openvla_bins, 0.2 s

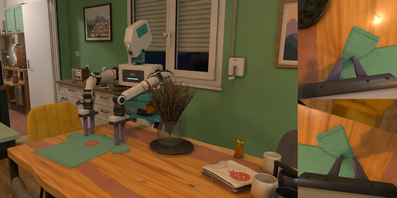R -388 223 1754, 0 98 19, 59 -15 79, 40. L -172 255 1597, 0 98 19, -60 15 -79, 40. Base. Camera 1342, 0 -98 -20

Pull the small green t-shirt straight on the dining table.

128 128 128 128 128 128 64 128 127 128 128 128 128 64 128 128 128
